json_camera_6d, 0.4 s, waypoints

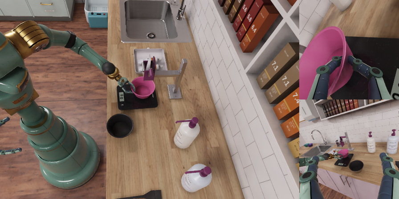R -383 99 555, 82 -38 42, 51 82 -24, 83, tips 0 -50 96, 0 49 97. L -88 -41 1062, 70 67 23, -71 66 24, 0, tips 0 2 94, 0 -5 96. Camera 961, 9 -53 -84
{"right": {"position": [-0.383, 0.099, 0.555], "rotation": [0.251, -0.415, -0.875, 0.510, 0.825, -0.245], "gripper": 0.083, "thumb": [0.000, -0.050, 0.096], "index": [0.000, 0.049, 0.097]}, "left": {"position": [-0.088, -0.041, 1.062], "rotation": [-0.010, 0.330, -0.944, -0.712, 0.660, 0.238], "gripper": 0.000, "thumb": [0.000, 0.002, 0.094], "index": [0.000, -0.005, 0.096]}}

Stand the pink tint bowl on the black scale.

{"right": {"position": [-0.383, 0.099, 0.555], "rotation": [0.250, -0.415, -0.875, 0.510, 0.824, -0.246], "gripper": 0.083, "thumb": [0.000, -0.049, 0.096], "index": [0.000, 0.049, 0.097]}, "left": {"position": [-0.090, -0.036, 1.072], "rotation": [-0.010, 0.330, -0.944, -0.712, 0.660, 0.238], "gripper": 0.000, "thumb": [0.000, -0.020, 0.078], "index": [0.000, 0.030, 0.054]}}
